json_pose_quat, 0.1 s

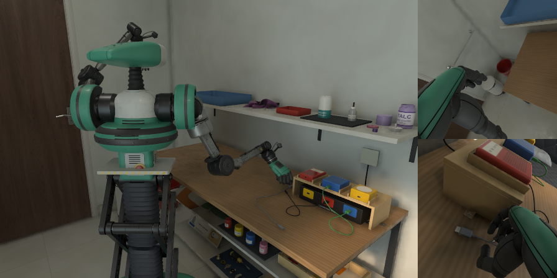R 235 -690 30, 15 -18 -97, -79 -62 -1, 10, tips 17 29 106, 18 65 107, 6 43 74, -9 40 66, -21 39 59. L 484 77 625, 0 0 -100, -100 0 0, 96, tips 15 12 123, 21 -106 124, 4 -106 125, -13 -107 122, -28 -104 102. Base. Camera -1097 -319 636, 97 2 -26, 2 -100 -1
{"right": {"position": [0.235, -0.690, 0.030], "rotation": [0.048, 0.893, -0.435, 0.105], "gripper": 0.010, "thumb": [0.017, 0.029, 0.106], "index": [0.018, 0.065, 0.107], "middle": [0.006, 0.043, 0.074], "ring": [-0.009, 0.040, 0.066], "little": [-0.021, 0.039, 0.059]}, "left": {"position": [0.484, 0.077, 0.625], "rotation": [0.001, 0.707, -0.707, -0.002], "gripper": 0.096, "thumb": [0.015, 0.012, 0.123], "index": [0.021, -0.106, 0.124], "middle": [0.004, -0.106, 0.125], "ring": [-0.013, -0.107, 0.122], "little": [-0.028, -0.104, 0.102]}, "base": [0.000, 0.000, 0.000]}

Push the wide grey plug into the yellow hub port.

{"right": {"position": [0.240, -0.703, 0.014], "rotation": [0.048, 0.893, -0.434, 0.105], "gripper": 0.011, "middle": [0.006, 0.043, 0.075], "little": [-0.021, 0.039, 0.060]}}
